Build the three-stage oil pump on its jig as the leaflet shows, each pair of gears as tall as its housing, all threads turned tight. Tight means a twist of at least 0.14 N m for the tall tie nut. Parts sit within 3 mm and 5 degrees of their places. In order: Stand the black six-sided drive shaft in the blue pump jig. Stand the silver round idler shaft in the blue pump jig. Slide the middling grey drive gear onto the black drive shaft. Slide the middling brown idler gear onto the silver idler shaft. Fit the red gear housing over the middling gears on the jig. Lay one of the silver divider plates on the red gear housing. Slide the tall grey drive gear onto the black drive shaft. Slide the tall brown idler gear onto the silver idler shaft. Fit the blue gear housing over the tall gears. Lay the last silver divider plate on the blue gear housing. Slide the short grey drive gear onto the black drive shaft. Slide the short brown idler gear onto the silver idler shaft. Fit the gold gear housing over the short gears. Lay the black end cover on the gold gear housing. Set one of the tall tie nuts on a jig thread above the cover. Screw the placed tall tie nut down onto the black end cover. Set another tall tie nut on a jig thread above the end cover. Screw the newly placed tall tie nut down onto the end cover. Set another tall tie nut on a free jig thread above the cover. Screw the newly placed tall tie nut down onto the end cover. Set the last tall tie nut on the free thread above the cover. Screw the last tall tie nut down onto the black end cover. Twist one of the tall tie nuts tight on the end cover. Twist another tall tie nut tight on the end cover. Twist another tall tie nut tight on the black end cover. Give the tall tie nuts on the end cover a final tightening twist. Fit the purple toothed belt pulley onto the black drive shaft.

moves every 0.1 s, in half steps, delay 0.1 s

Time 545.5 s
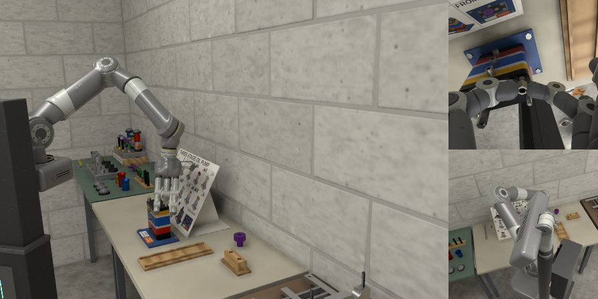C512 R444622606489599492511494401008t500482657i530595676m500513660r470597676e386501662

hold
R500508500
R500514500t500503499m500493496
Rt500501500m500497499
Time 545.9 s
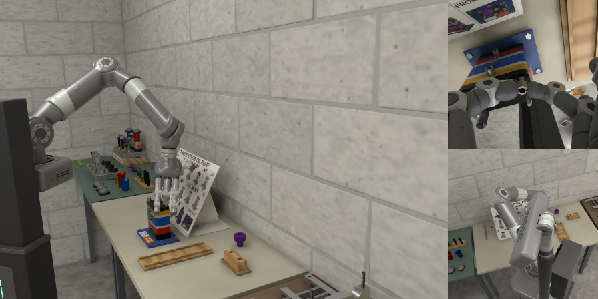C512 R444622606489599492511494401008t500482657i530595676m500513660r470597676e386501662

Rt500499500m500501500
R500500500t500498500m500502500
R500500500500502500500t500497500m500503500
Rm500503500
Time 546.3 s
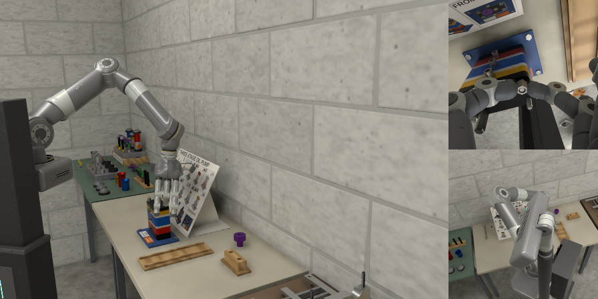C512 R444624606489599492511494401011t500480657i530595676m500515660r470597676e386502662

Rt500498500
Rt500499500i500511494m500503500r500510494
R500500500502500498500i500517491r500516490
R502502500506502490500i500522486r500520487
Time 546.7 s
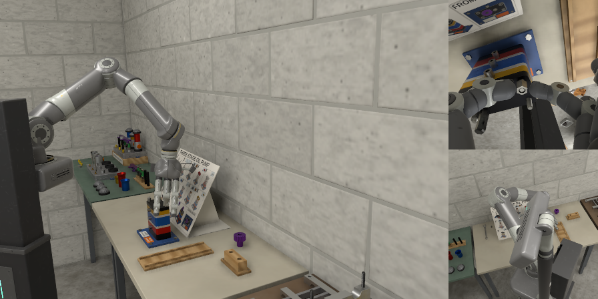C512 R444624606489599493511494401017t500478657i530601674m500518660r470602673e387502662

R504502500512502482500i500515489r500516489
R508500500510502484500i500511491r500512491
R514498500506502492500i500508494
R512500502502502496500r500504497
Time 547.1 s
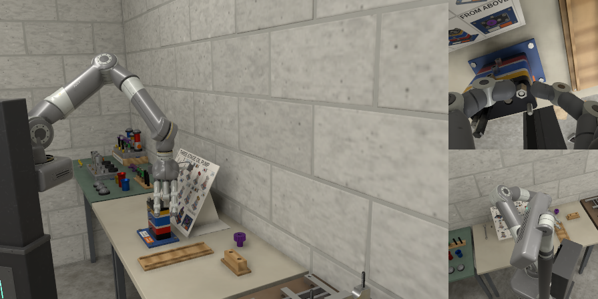C512 R446624606499600499509499400018t500478657i530620660m500519660r470622659e386497659

Ri500503498
R500500500
Rr500502498
R500500502
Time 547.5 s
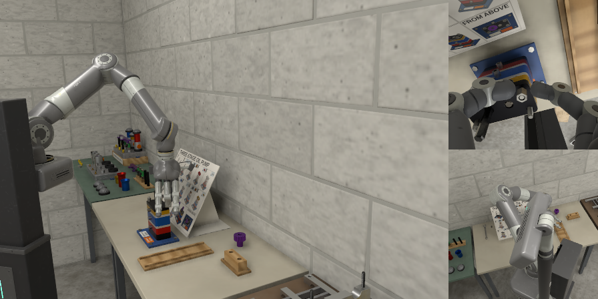C512 R447624606500600500508500400018t500478657i530624658m500519660r470623659e386497659

R498500514
R496498524
R486500516
R476500500i500502498
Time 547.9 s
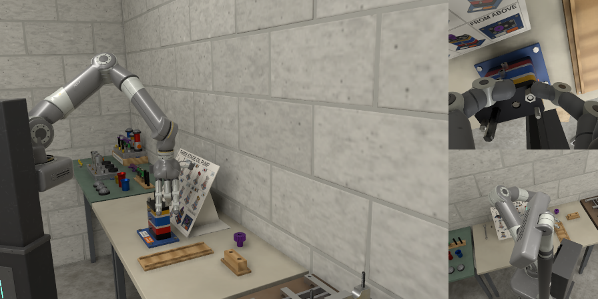C512 R447624609500600500508500400019t500478657i530623658m500520660r470623659e385497660

R470500498
R470500500m500495498
R484500478m500494498
R502500454m500494498
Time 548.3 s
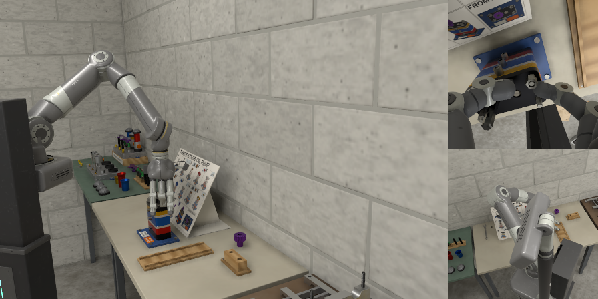C512 R441624608500600500508500400021t500478657i530623659m500522661r470623659e382495660

R514500464m500498499
R522500492t500501500m500501500
R530500498t500504499
R532502498t500506499
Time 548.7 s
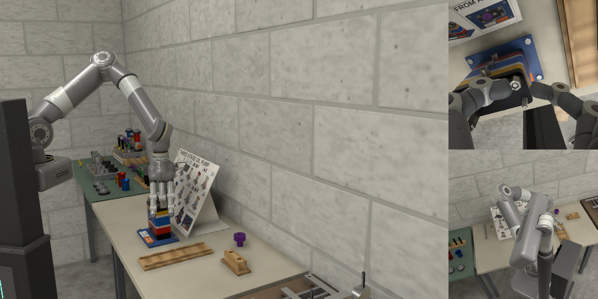C512 R444624604500600500509500400022t500474659i530623659m500519660r470623659e386495657

R518500518t500507498
R498500542t500507498
R484498536t500503499
R478500510t500499500
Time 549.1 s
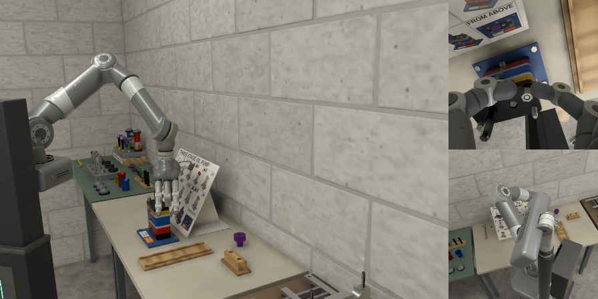C512 R447624609500600499508499400018t500480658i530623659m500521660r470623659e385497659

R472502500m500496499
R470500498
R484498478m500494498e506496492
R502500454m500494498e524502480
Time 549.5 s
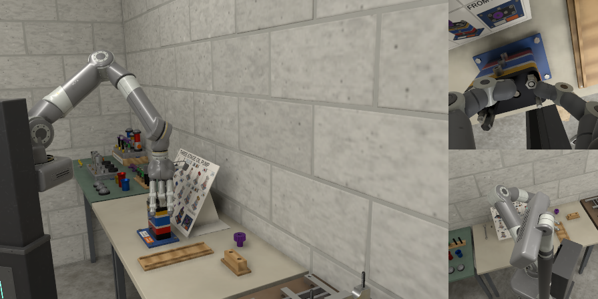C512 R441624608500600500508500400020t500479658i530623659m500522661r470623659e382494660

R514502464m500498499e524506482
R522500490m500501500e516510494
R530498498e516514498
R534500498t500505498e516514496
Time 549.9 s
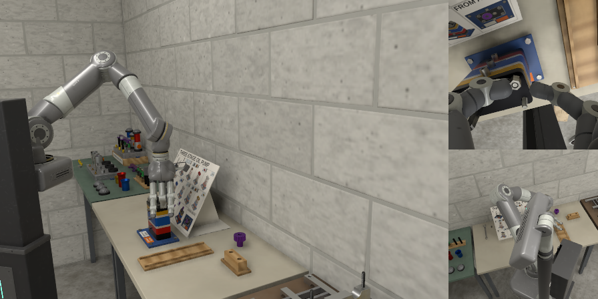C512 R443624604500600500509500400021t500474659i530623659m500518660r470623659e386495657

R520500518t500506498e498510510
R498500542t500506498e480506522
R484498536t500503499e478496516
R476500510t500500499e484490506
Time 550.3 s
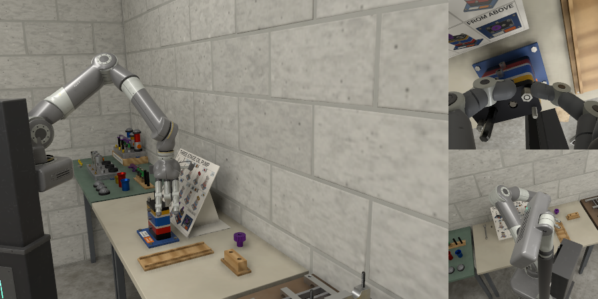C512 R447624609500600499508499400019t500479658i530623659m500522661r470623659e385497660

R472502500t500499500m500496499e488490502
R470500498m500494498e490490498
R484500478e506492488
R502500454m500494498e524498476
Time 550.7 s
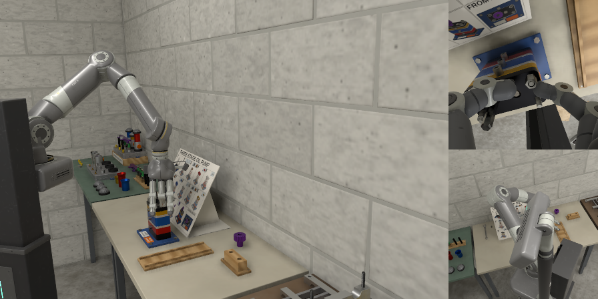C512 R441624608500600500508500400019t500479657i530623659m500521661r470623659e382495660

R516500464m500498499e524504482
R522500492m500501500e514510494
R530500498e514514498
R534500496t500505499e516514498
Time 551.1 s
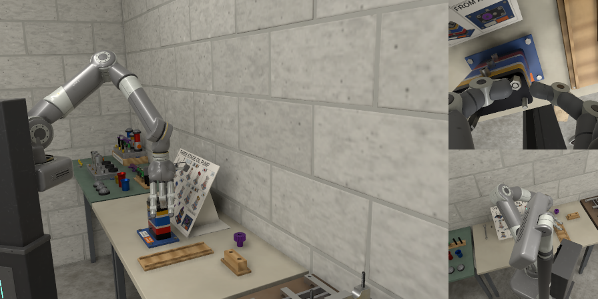C512 R443624604500600500509500400021t500474659i530623659m500518659r470623659e386495657

R520498518t500506498e498510510
R498500542t500506498e480504522
R484500536t500503499e478496518
R476500510t500500499e484490506
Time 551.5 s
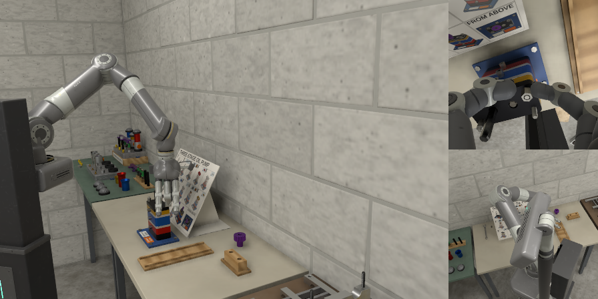C512 R447624609500600499508499400019t500479658i530623659m500521660r470623659e385497660

R472502500t500499500m500496499e486490502
R470500498m500494498
R484498478
R502500454m500494498
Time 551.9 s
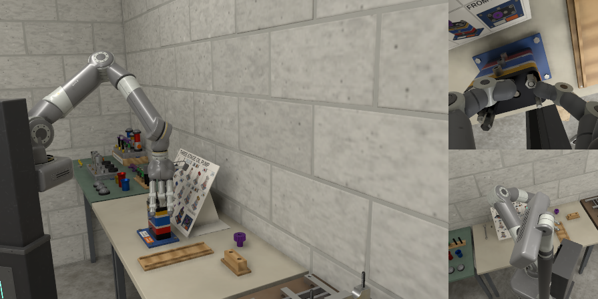C512 R441624608500600500508500400019t500479657i530623659m500521661r470623659e382495660

R514500464m500498500
R522500492m500501501
R532500498
R534500492t500505498
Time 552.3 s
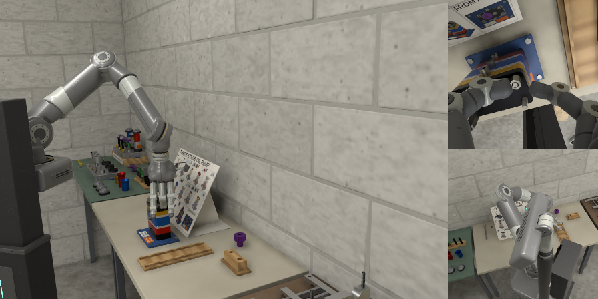C512 R444624604500600500509500400021t500474659i530623659m500518660r470623659e386495657

R522500490t500506498m500501500
R504500492t500507498
Rt500507498
Rt500507497
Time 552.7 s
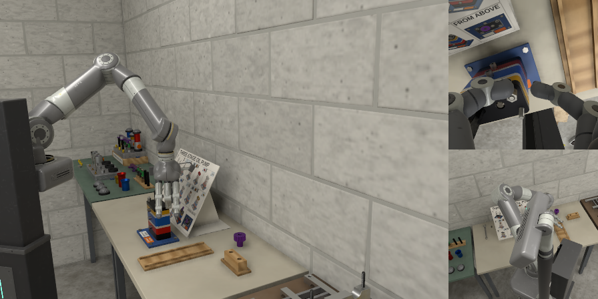C512 R448624603500600500508500400020t500476659i530623659m500519660r470623659e388497657

R496498500
R494498524
R490498546
R482498534
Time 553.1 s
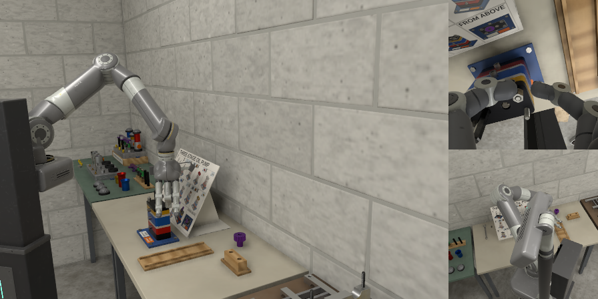C512 R447624607500600500508500400015t500481657i530623659m500520660r470623659e387497658

R478500508t500498501
R470502500t500497501
R470500500t500496501m500495498
R484500478m500494498
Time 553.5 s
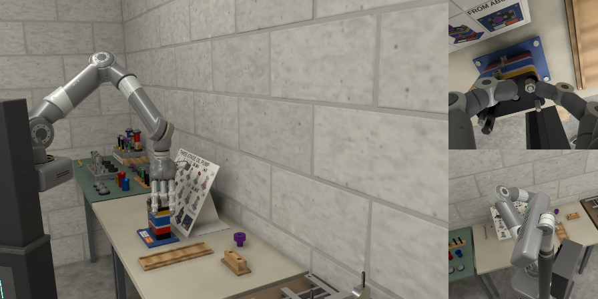C512 R443624609500600500508500400020t500480657i530623659m500524662r470623659e383495660

R502500454m500494498
R516502464m500498499
R522500492m500501500
R532500498t500505499
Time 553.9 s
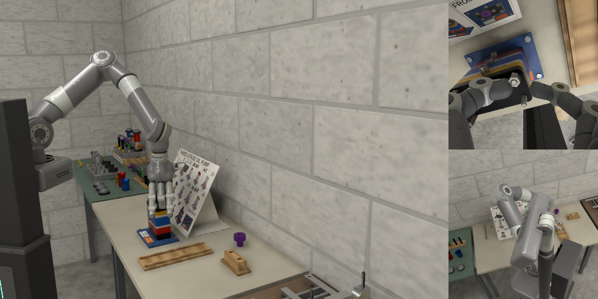C512 R443624604500600500508500400021t500474659i530623659m500518659r470623659e385494657

R532502496t500506498
R518500518t500507498
R498498544t500507498e478506528
R484498536t500503499
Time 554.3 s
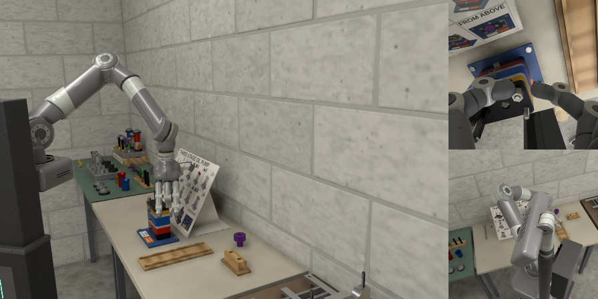C512 R448624607500600500508500400018t500478658i530623659m500519660r470623659e387497658

R476502508t500499500
R472502500m500496499
R470500500m500494498
R482500478
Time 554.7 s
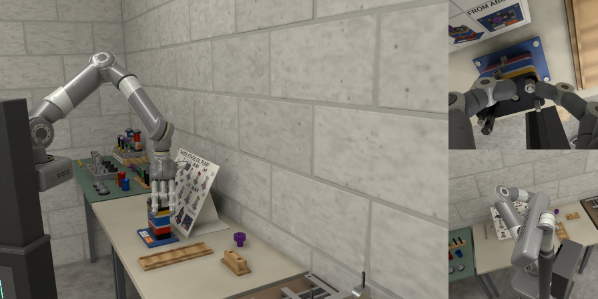C512 R444624609500600500508500400022t500479658i530623659m500524661r470623659e383496661

R502500454m500494498
R516500464m500498499
R522500492m500501500
R532500498
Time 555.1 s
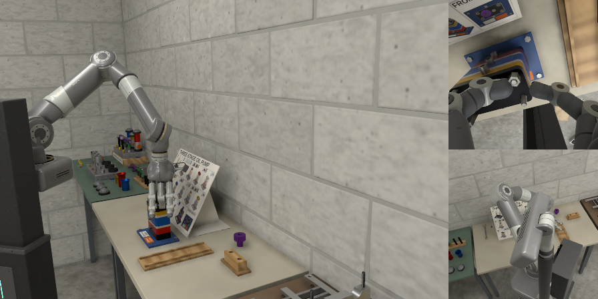C512 R442624604500600500509500400021t500474659i530623659m500518659r470623659e385494657

R532500498t500506498
R518500518
R498500544t500507497
R484500536t500503499
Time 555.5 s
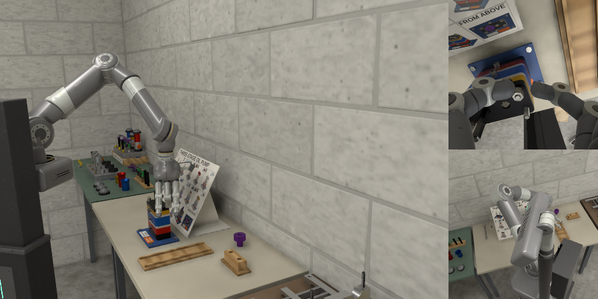C512 R447624607500600500508500400018t500478658i530623659m500519660r470623659e387497658

R476500508t500499500
R472502498m500496499
R472500498m500494499
R484498478m500494498
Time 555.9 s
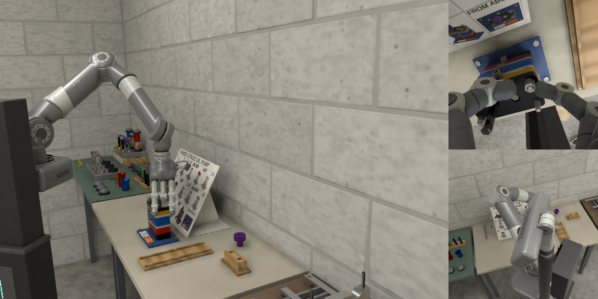C512 R443624609500600500508500400022t500479658i530623659m500524661r470623659e383495660

R500500454m500494498
R514500464m500498499
R524500492m500501500
R534500498t500505499
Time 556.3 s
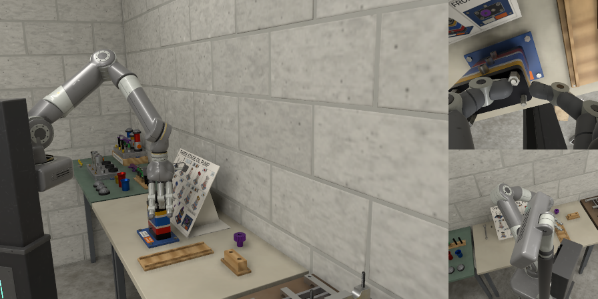C512 R442624603500600500509500400021t500474659i530623659m500518660r470623659e385494657

R532502496t500506498
R518500504t500507497
R502498518t500507497e492508514
R496498518
